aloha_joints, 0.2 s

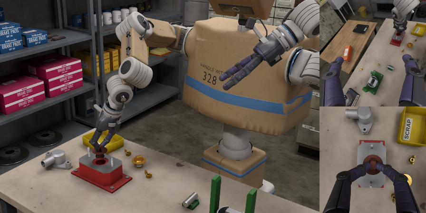R joints 112 -7 -133 68 -78 25 -31, 470 -213 917, 6 -40 -91, -99 -14 0, 6, tips 0 -11 146, 0 12 146. L joints 135 60 -75 131 -70 18 -146, 379 191 1219, 58 -52 -62, -76 -62 -20, 126, tips 0 75 146, 0 -74 147. Torso joints 470. Base. Camera 1113 687 1526, -66 -64 -40, -70 71 1
[2.358, 1.040, -1.316, 2.282, -1.225, 0.321, -2.547, 1.00, 0.000, 0.075, 0.146, 0.000, -0.074, 0.147, 1.961, -0.128, -2.316, 1.182, -1.365, 0.429, -0.547, 0.05, 0.000, -0.011, 0.146, 0.000, 0.012, 0.146, 0.470, 0.000, 0.000, 0.000]

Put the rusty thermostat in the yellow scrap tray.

[2.356, 1.036, -1.317, 2.279, -1.225, 0.319, -2.548, 1.00, 0.000, 0.075, 0.146, 0.000, -0.074, 0.147, 2.064, -0.004, -2.293, 1.438, -1.342, 0.403, -0.450, 0.00, 0.000, 0.010, 0.135, 0.000, -0.017, 0.130, 0.470, 0.000, 0.000, 0.000]
